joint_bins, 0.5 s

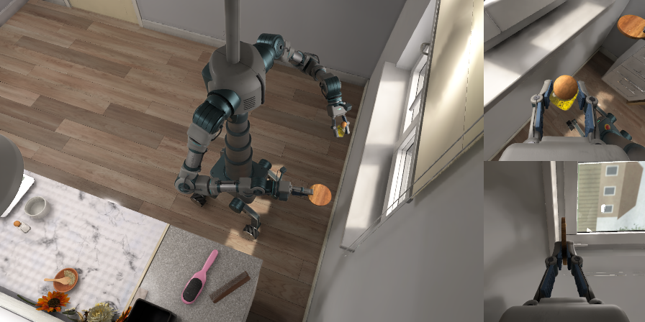R joints -11 30 -15 122 9 -11 106, 476 -168 168, 91 42 -1, 1 1 100, 6. L joints 20 43 -23 133 -134 74 14, 464 155 214, 60 -45 -66, -59 -80 1, 42. Torso joints 417. Base. Camera 557 -820 1510, -27 41 -87, 84 54 0

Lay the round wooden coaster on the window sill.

163 73 104 93 107 113 106 0 159 99 109 90 111 133 128 86 128 128 128 128
